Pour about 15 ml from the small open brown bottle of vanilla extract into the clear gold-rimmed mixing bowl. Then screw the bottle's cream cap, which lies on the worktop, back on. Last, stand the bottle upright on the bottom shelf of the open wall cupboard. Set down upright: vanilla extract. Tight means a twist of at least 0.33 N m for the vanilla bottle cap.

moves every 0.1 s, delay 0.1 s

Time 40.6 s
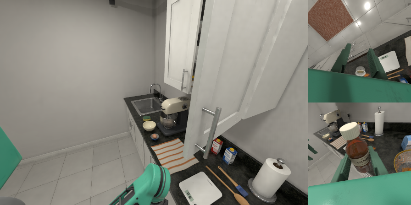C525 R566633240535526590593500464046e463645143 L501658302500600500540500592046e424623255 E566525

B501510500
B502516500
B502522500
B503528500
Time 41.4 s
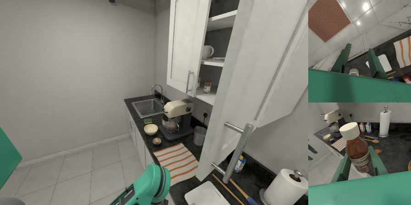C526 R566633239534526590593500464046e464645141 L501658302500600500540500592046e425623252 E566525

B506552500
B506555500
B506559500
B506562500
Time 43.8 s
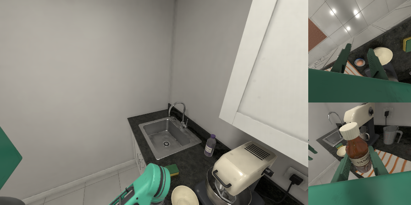C526 R566633240535526590593500464046e463645143 L501658302500600500540500592046e424623255 E566525

B504537500
B503531500
B503526500
B502520500
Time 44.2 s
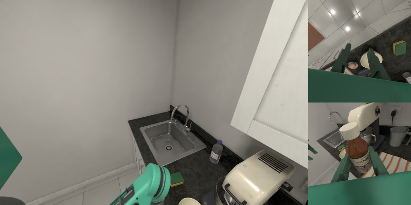C525 R566633240535526590593500464046e463645142 L501658302500600500540500592046e424623253 E566525

B502514500
B501508500
hold
hold
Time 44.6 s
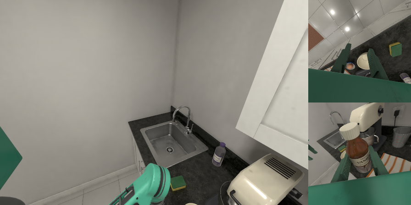C525 R566633240535526590593500464046e463645143 L501658302500600500540500592046e424623254 E566525

hold
hold
hold
E493500
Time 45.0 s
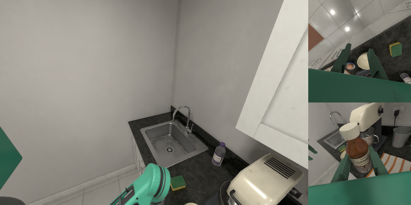C526 R566633240534526590593500464046e463645143 L501658302500600500540500592046e424623255 E566525

E472501
E443502
E410503
E381504
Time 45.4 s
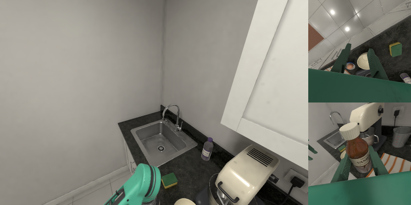C526 R564633246526526593596500473046e471645140 L493658302500600500531500595046e422623247 E560525

E359505
E346506
E343506
E349506
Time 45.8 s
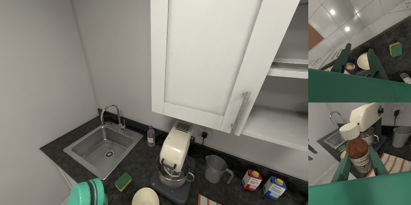C527 R543633277473526593596500528046e520645138 L454657287500600500476500597046e421623203 E528526

E365505
E390504
E423503
E456502
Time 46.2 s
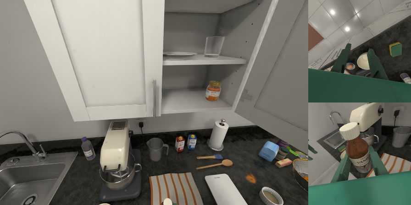C528 R503632293422526557559500581046e569644168 L425656246500600500422500562046e451622160 E491528

hold
hold
hold
hold
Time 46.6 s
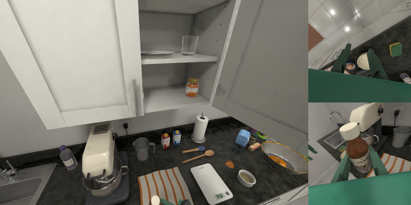C529 R495632293416526548550500587046e574644176 L424656238500600500416500554046e458622155 E485528

hold
hold
R502495503
R505490508500501500500
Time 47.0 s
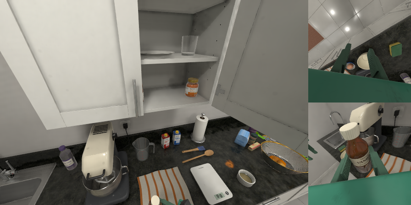C529 R495632293416526548550500587046e574644176 L424656238500600500416500554046e458622155 E485528

R510482515500502500500
R514475521500502500500
R517467526500503500500
R519463530500503500500
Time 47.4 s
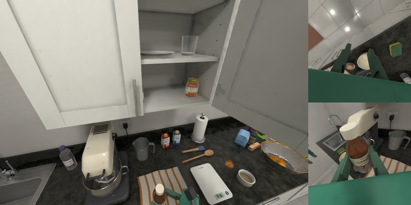C529 R499625298417526550551500586046e572644182 L424656238500600500416500554046e458622155 E485528

R520460531500503500500
R521461532500504500500
R521460531500504500500
R521461531500504500500
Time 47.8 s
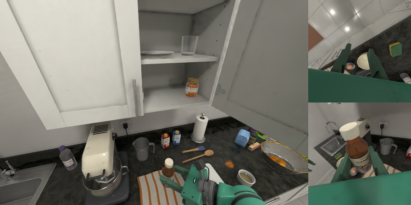C529 R508607313420526554556501583046e569643198 L424656238500600500416500554046e458622155 E485528

R521460532500503500500
R521461532500503500500
R520461531501504500500
R521461531501504500500
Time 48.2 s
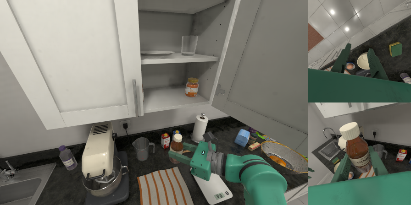C529 R516593324422526556559501581046e569637215 L424656238500600500416500554046e458622155 E485528

R521461531500504500500
R521461531500504500500
R521462531500504500500
R521464531501504500500
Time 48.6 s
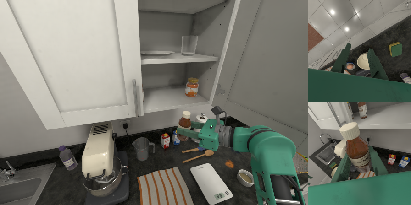C529 R526574339425526561563501578046e571621227 L424656238500600500416500554046e458622155 E485528

R522468533501504500500
R523472534500505501500
R523476535500505501500e507469521 Le500501500
R523479535500505500500
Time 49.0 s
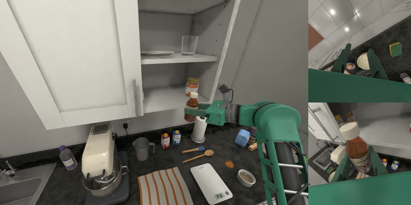C529 R535561352428526565567501574046e574608238 L424656238500600500416500554046e458622155 E485528

R521483533501505500500
R519486528501504500500
R514491521500503500500
R509493514500502500500
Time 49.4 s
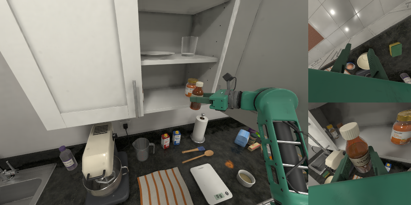C529 R544555365432526568571501571046e577598247 L424657238500600500416500554046e458623155 E485528

R504498507
hold
hold
hold
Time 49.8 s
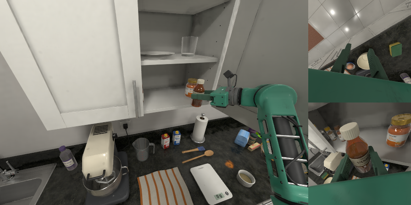C529 R545554367433526569572501570046e577595249 L424657238500600500416500554046e458623155 E485528

R497500504
R494501508500501500500
R488502515
R484503521501502500500
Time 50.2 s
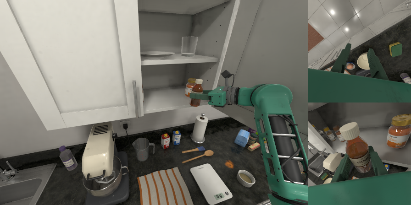C529 R544554370433526570572501569046e577594250 L424657238500600500416500554046e458623155 E485528

R480505527501503500500
R478505530500503500500
R476505532500503500500
R476504532501503500500
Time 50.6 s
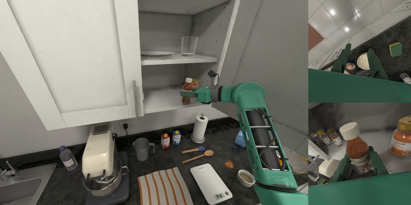C529 R535557381435526572574501567046e573591254 L424657238500600500416500554046e458623155 E485528

R477506530501503500500
R479506528
R482507523500502500500
R485507518
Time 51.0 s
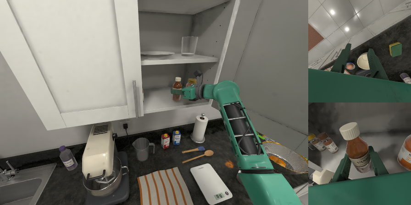C529 R526559393437526574576500565046e568584261 L424657238499600500416500554046e458623155 E485528

R490509513
R494508508
R498507504
R499505501
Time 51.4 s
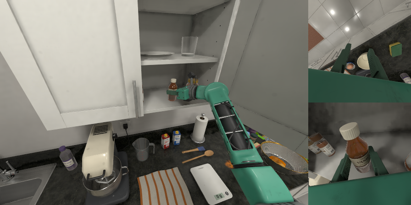C529 R522563398438526574577500564046e566581263 L424657238500600500416500554046e458623155 E485528

R500505500
R500503500
hold
hold
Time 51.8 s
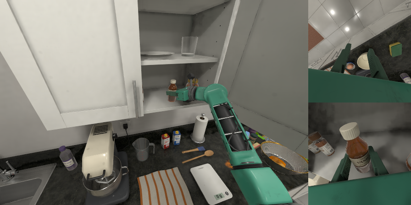C529 R522564398438525574577500564046e566582263 L424657238500600500416500554046e458623155 E485528

R500502500500500500527
hold
hold
hold
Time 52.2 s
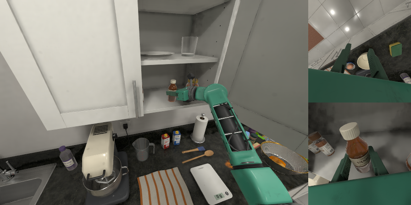C529 R522564398438525574577500564046e566582263 L424657238500600500416500554046e458623155 E485528

hold
hold
hold
R500500500
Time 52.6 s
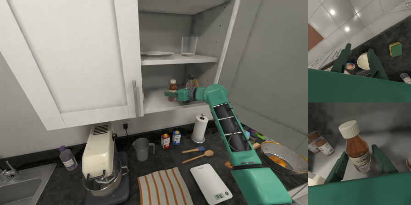C529 R522564398438525574577500564071e566582263 L424657238500600500416500554046e458623155 E485528

hold
hold
hold
hold
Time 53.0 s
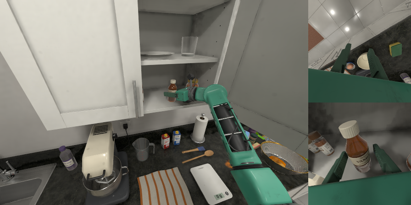C529 R522564398438525574577500564073e566582263 L424657238500600500416500554046e458623155 E485528

R503500497
R506499492
R511498486
R516498481
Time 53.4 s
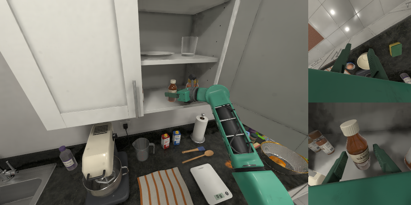C529 R523564396438525574577500564073e566584262 L424657238500600500416500554046e458623155 E485528

R521497475
R523497471500499500500
R526497468500497501500
R528499465501496501500e515522482
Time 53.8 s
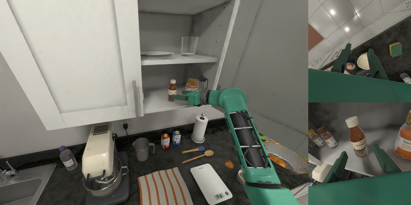C529 R531563387438525575577500564073e570591256 L424657238500600500416500554046e458623155 E485528

R527501466502495501500e515522482
R523502469502495502500e513518484
R518500477502495502500e511512489 Le500496499
R512501485501496501500
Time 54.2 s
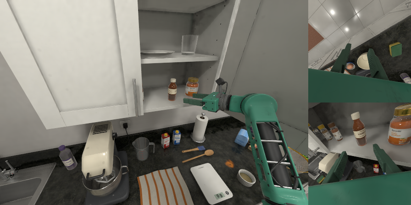C529 R543561372433522571573500569073e575598248 L424656238500600500416500554046e458622155 E485528

R505501493
hold
hold
R500500500
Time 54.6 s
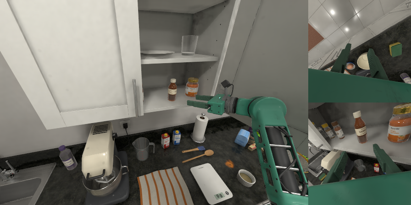C529 R545562369431521569571500571073e577600247 L424656238500600500416500554046e458622155 E485528

hold
hold
hold
hold
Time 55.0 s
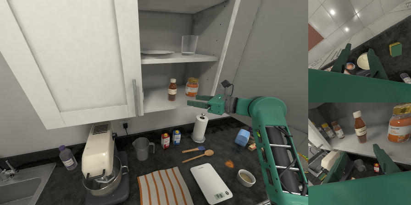C529 R545562369431521569571500571073e577600247 L424656238500600500416500554046e458622155 E485528

hold
hold
hold
hold
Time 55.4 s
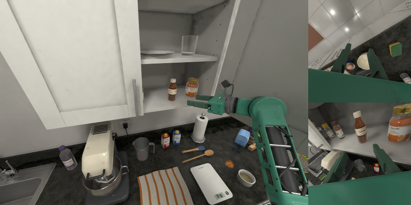C529 R545562369431521569571500571073e577600247 L424656238500600500416500554046e458622155 E485528

hold
hold
hold
hold
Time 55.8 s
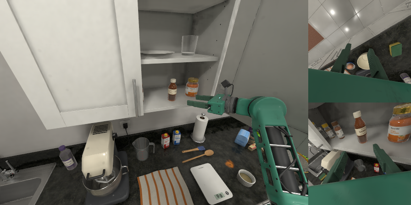C529 R545562369431521569571500571073e577600247 L424656238500600500416500554046e458622155 E485528

hold
hold
hold
hold
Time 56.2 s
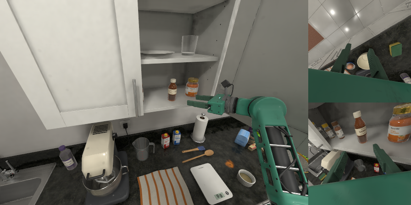C529 R545562369431521569571500571073e577600247 L424656238500600500416500554046e458622155 E485528

done
